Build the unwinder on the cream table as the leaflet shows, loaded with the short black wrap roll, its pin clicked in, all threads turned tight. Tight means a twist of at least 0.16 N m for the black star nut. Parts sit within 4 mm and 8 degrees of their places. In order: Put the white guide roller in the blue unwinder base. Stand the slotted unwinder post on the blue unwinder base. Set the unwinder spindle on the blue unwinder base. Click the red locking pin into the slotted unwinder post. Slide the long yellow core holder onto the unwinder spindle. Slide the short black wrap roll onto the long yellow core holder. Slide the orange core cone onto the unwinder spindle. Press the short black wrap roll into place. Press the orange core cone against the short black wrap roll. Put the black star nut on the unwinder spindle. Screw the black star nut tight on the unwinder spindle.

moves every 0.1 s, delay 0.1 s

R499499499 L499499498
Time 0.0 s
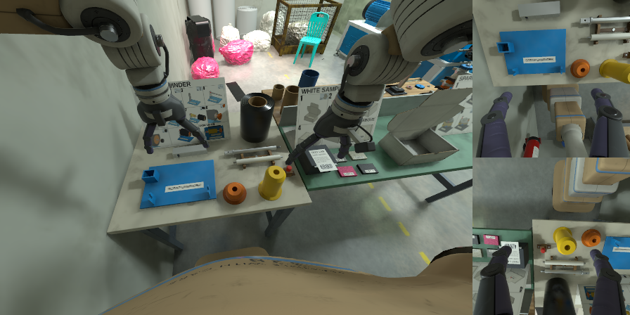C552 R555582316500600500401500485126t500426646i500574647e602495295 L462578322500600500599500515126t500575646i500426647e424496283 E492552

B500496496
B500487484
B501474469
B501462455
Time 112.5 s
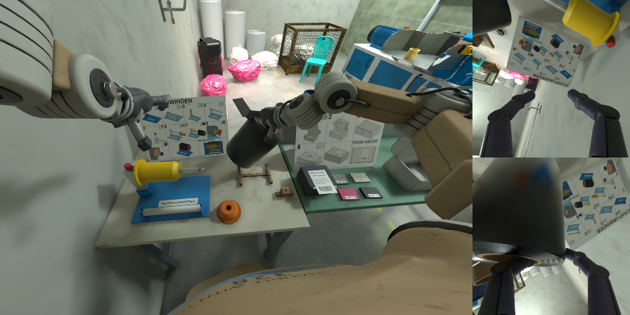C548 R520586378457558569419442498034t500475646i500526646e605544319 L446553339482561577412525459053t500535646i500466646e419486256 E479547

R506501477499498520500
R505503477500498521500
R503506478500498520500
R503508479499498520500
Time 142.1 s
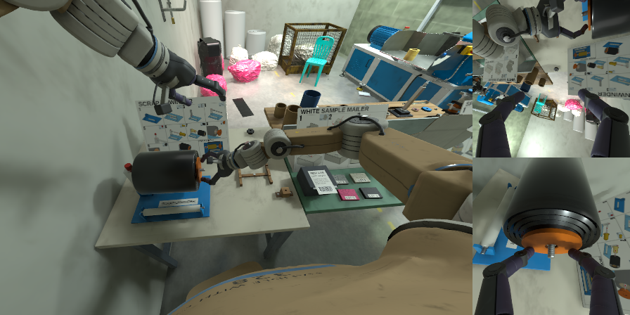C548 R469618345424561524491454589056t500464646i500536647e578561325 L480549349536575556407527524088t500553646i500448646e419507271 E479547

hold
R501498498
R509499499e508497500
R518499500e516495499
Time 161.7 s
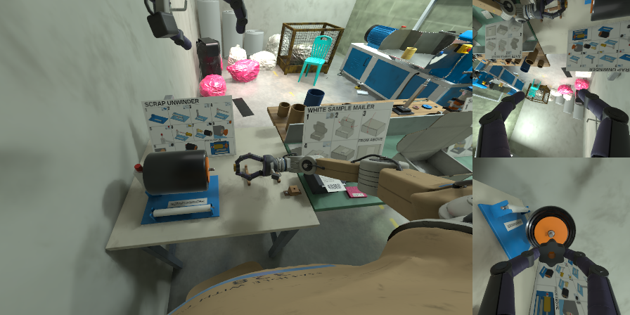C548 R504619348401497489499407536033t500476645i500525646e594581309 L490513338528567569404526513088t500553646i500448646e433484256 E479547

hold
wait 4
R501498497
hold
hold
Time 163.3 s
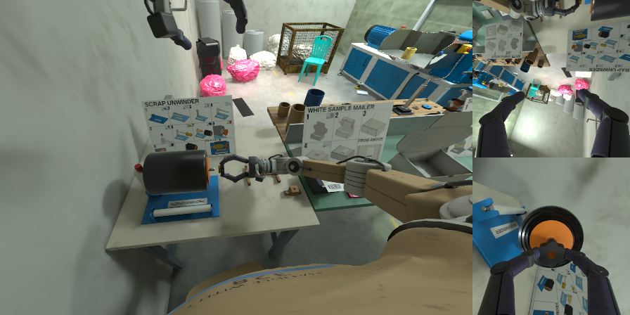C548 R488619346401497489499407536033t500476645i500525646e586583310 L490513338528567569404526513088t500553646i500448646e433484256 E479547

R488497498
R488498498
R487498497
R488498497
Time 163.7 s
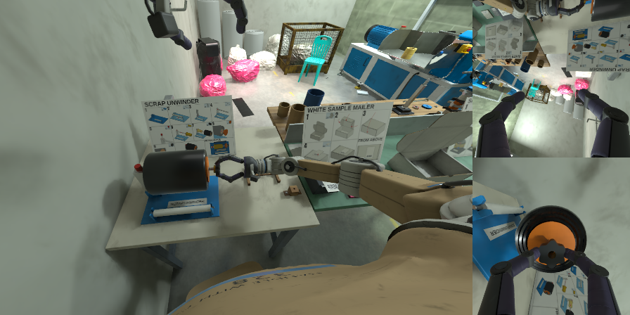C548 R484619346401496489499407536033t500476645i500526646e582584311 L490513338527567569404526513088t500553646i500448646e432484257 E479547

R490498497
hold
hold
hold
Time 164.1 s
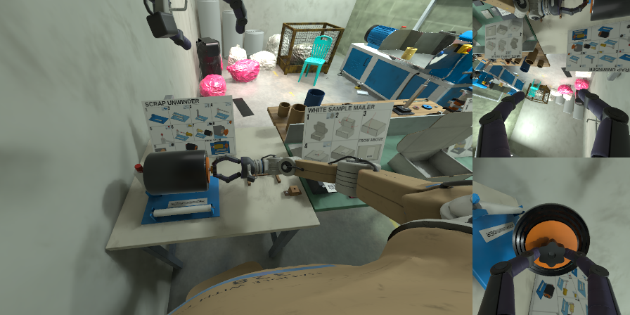C548 R482619345401497489499407536033t500476645i500526646e581584311 L490513338528567569404526513088t500553646i500448646e433484256 E479547

hold
R500498498479499497500
R500498498459499495500
R500498499449499494500
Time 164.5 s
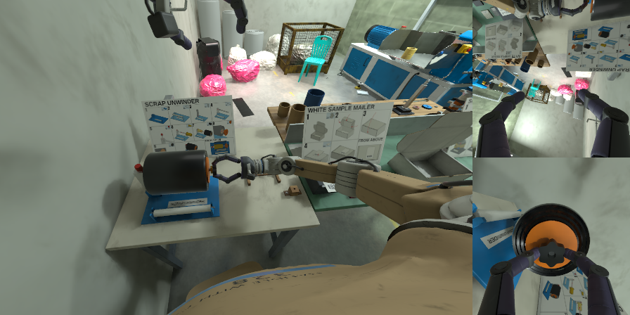C548 R482619345401497489496416554033t500476645i500525646e581585311 L490513338528567569404526513088t500553646i500448646e433484256 E479547

R500498499449498494500
R500498499448498494500e495501501
R500498498449499494500
R500499498448499494500
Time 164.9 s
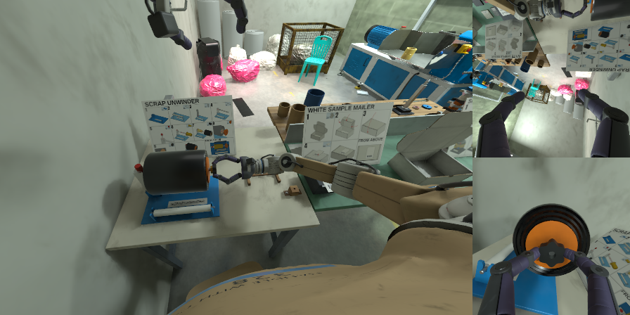C548 R482618346401497489490475596033t500476645i500526646e580586310 L490513338528567569404526513088t500553646i500448646e433484256 E479547

R500499498449498495500
R500499498448498495500
R500498498448499494500
R500498498449499494500
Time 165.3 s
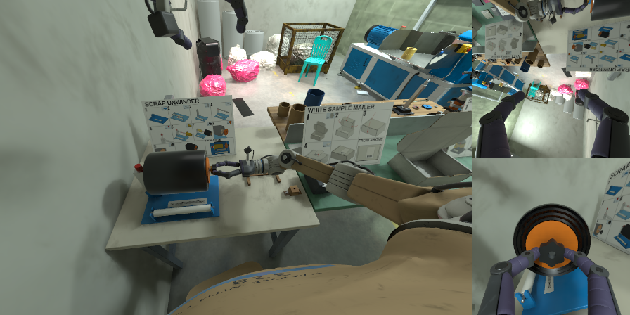C548 R482618346401497489489548587033t500476645i500526646e577588309 L490513338528567569404526513088t500553646i500448646e433484256 E479547

R500499498451498495500
R500499498469499497500
Re491497504
R500498498
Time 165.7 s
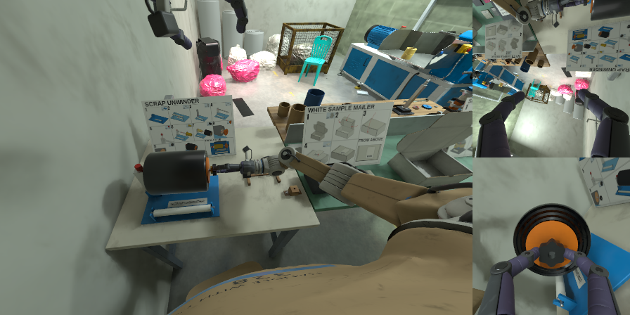C548 R482618346401497489492587548033t500476645i500525646e574588309 L490513338528567569404526513088t500553646i500448646e433484256 E479547

hold
hold
Rt500520493i500469488
R500498498501499500500t500507498i500489497
R500498498502500500500t500499500i500501500
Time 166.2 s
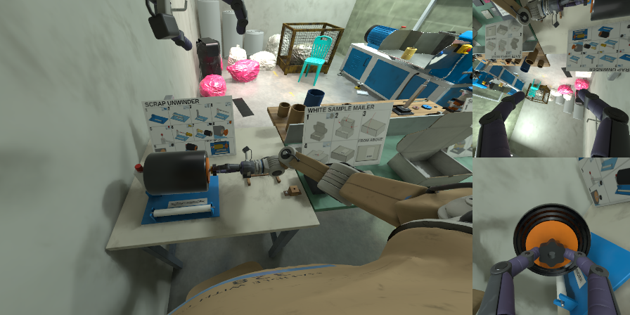C548 R482619346401497489492587548033t500476645i500526646e572588309 L490513338528567569404526513088t500553646i500448646e433484257 E479547

R500498498503500500500t500497500i500503500
R500498498506500500500t500496500i500505500
R499498498512500501500t500490500i500509500
R499498498529501503500t500490500
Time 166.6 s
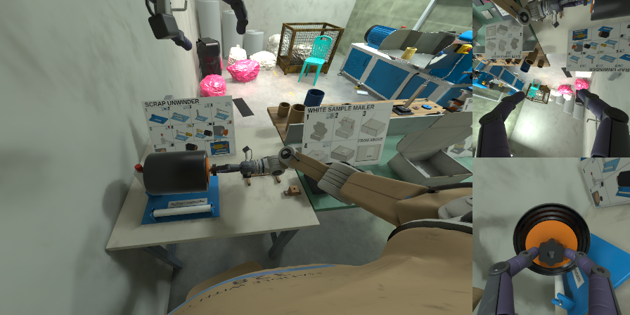C548 R482619346401497489492585552040t500472646i500528646e573588310 L490513338528567569404526513088t500553646i500448646e433484257 E479547

R499498498546501505500t500494500i500505500
R500498498554502506500t500499500
R500498498556502506500
R500498498556502506500
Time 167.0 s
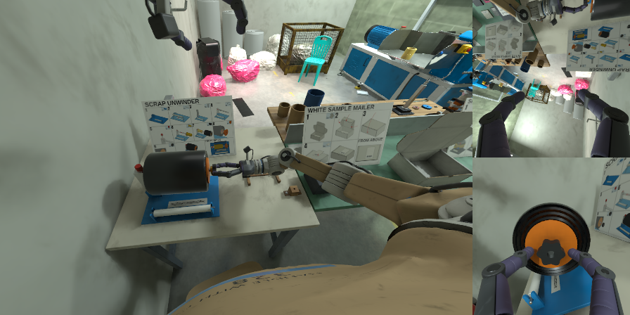C548 R481619346401497489489543589056t500463646i500535646e576588309 L490513338528567569404526513088t500553646i500448646e433484257 E479547

R499498498556501506500
R500498499556501506500
R500498499556502506500
R500498499555502506500
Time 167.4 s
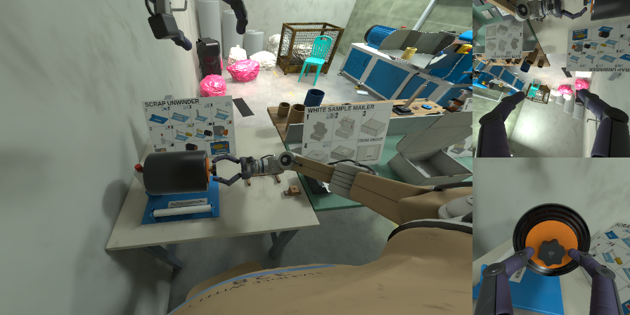C548 R481619345401497488490463593055t500464646i500535646e579587310 L490513338528567569404526513088t500553646i500448646e433484257 E479547

R499498498554502506500
R499498498556502506500
R500498498556502506500
R500499499556501506500
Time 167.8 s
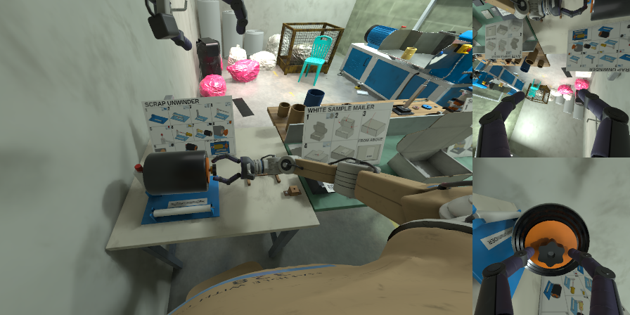C548 R481619345401497489499407538055t500464646i500535646e581585311 L490513338528567569404526513088t500553646i500448646e433484257 E479547

R500499499555501506500
R499498499555502506500
R499498498555502506500
R499498498555502506500
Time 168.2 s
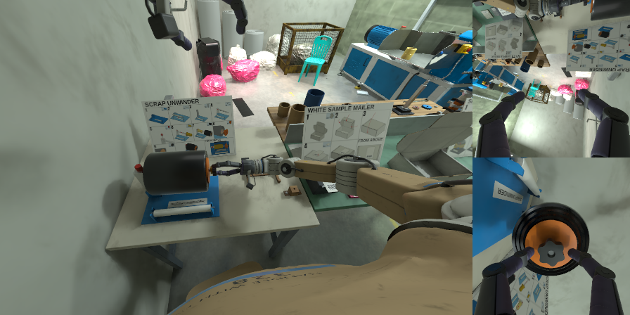C548 R482619346401497488508409458055t500464646i500535646e581583312 L490513338528567569404526513088t500553646i500448646e433484257 E479547

R500499498555502506500
R500499498556502506500
R500498499555502506500
R499498499556502506500
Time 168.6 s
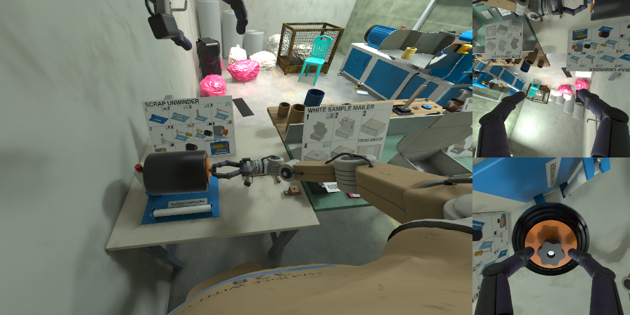C548 R482619345401497489512468406055t500464646i500535646e580582313 L490513338528567569404526513088t500553646i500448646e433484257 E479547

R499498498556502506500
R499498498556502506500
R500498498555502506500
R500498498554501506500
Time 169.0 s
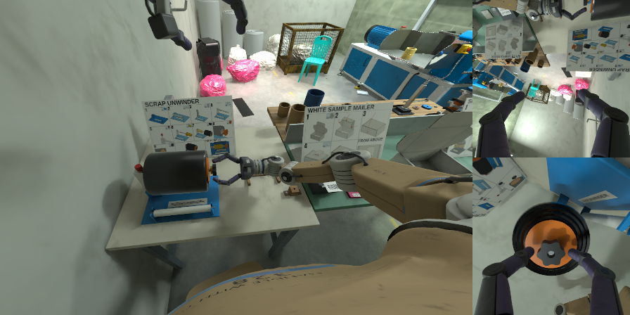C548 R482619345401497489508548413055t500464646i500535646e578581315 L490513338528567569404526513088t500553646i500448646e433484257 E479547

R499498498556501506500e484502502
R499498499555502506500
R499498498555502506500
R500498498556501506500
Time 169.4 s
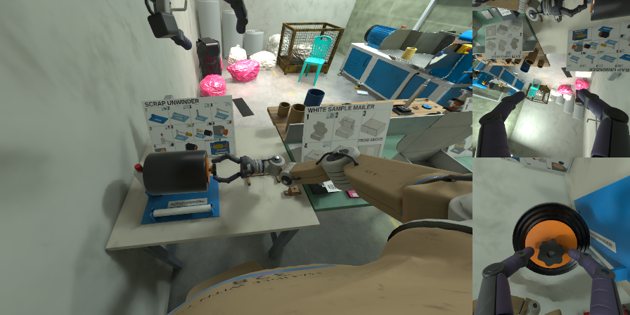C548 R482619346401497489500596473055t500464646i500536646e574580316 L490513338528567569404526513088t500553646i500448646e433484256 E479547

R499498497552501506500
R499498497533501504500
hold
hold
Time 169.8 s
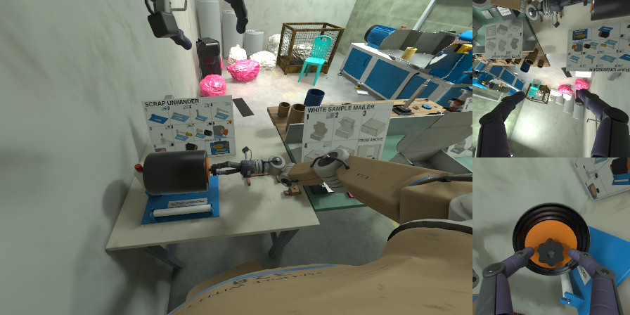C548 R482619345401497489493591540055t500464646i500536646e569582315 L490513338528567569404526513088t500553646i500448646e433484256 E479547

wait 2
R500497498500500500500
R500497498501500500500t500505500i500495500
R500498498503500500500
R499498498504500501500t500505500
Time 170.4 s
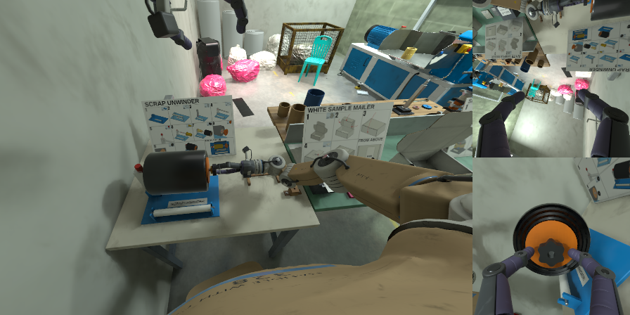C548 R482619346401497489493590542054t500465646i500535646e569582315 L490513338528567569404526513088t500553646i500448646e433484256 E479547

R499498498503500501500t500505500i500495500
R499497498503500500500t500505500i500495500
R500497497503500500500t500505500i500495500
R500498498501500500500t500505500i500495500
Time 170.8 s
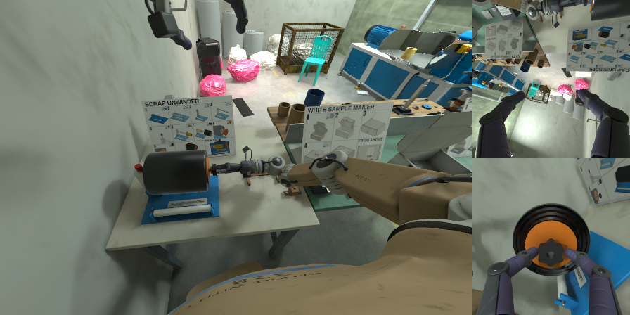C548 R482619346401497489492588546041t500472646i500529646e569583315 L490513338528567569404526513088t500553646i500448646e433484256 E479547

R500498498498500500500t500500501i500499500
R499498498485500498500t500510497i500486496
R499498498464499496500t500520492i500472489
R499498498449499494500t500528488i500462482
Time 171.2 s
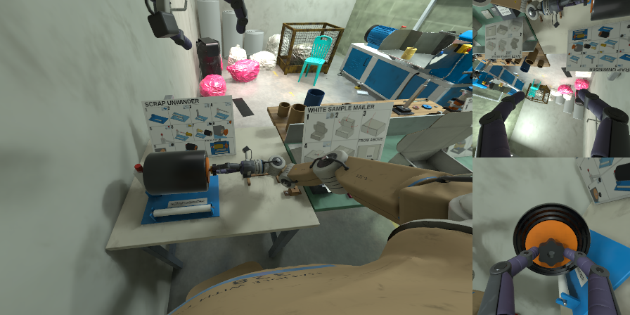C548 R482619346401497489493592539036t500473646i500526646e569582315 L490513338528567569404526513088t500553646i500448646e433484256 E479547

R500498498444498493500t500526489
R500498498444498494500t500527489i500462482
R500498498444498494500
R500498498443499493500
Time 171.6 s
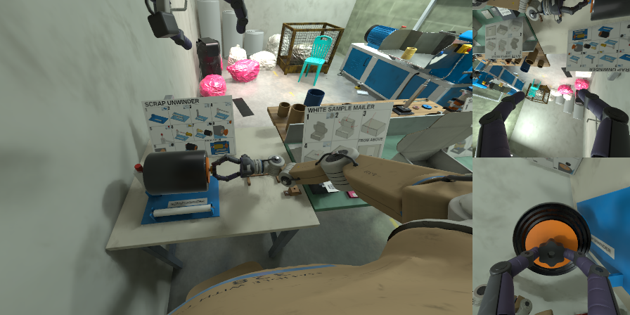C548 R481619345401497489501593464033t500475645i500525646e574581315 L490513338528567569404526513088t500553646i500448646e433484256 E479547

R500498498443499493500
R500498499443498493500
R500498499443498494500
R500499498443498494500
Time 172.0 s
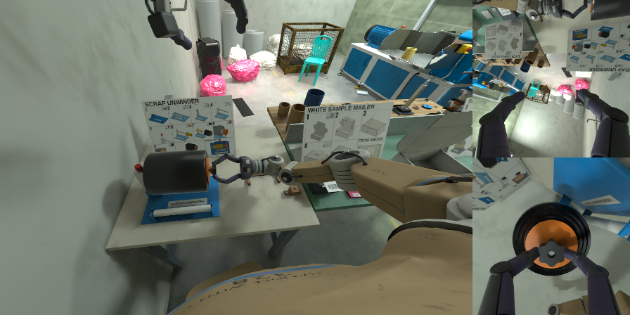C548 R481618345401497489509536407033t500475645i500525646e578581315 L490513338528567569404526513088t500553646i500448646e433484256 E479547

R500499498444498494500
R500498498442498493500
R500498498444498493500
R500498499443498493500
